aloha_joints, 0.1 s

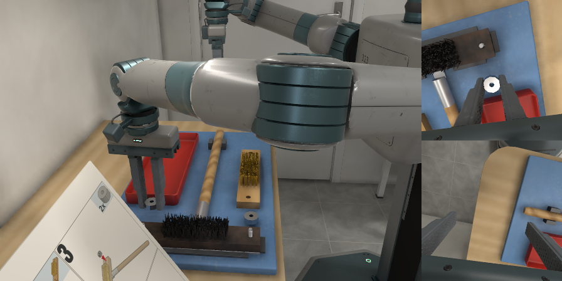R joints 106 66 -81 126 -70 105 -106, 444 -346 168, 0 0 -100, 20 98 0, 128. L joints 104 25 -105 87 -77 82 129, 662 121 59, 0 1 -100, 93 -36 -1, 27. Torso joints 554. Camera 613 765 505, -11 -89 -44, -99 14 -4
[1.820, 0.437, -1.835, 1.520, -1.339, 1.435, 2.243, 0.21, 1.856, 1.149, -1.418, 2.191, -1.228, 1.835, -1.847, 1.00, 0.554]

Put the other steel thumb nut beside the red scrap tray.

[1.781, 0.439, -1.833, 1.532, -1.375, 1.407, 2.092, 0.13, 1.856, 1.150, -1.417, 2.191, -1.228, 1.834, -1.847, 1.00, 0.554]
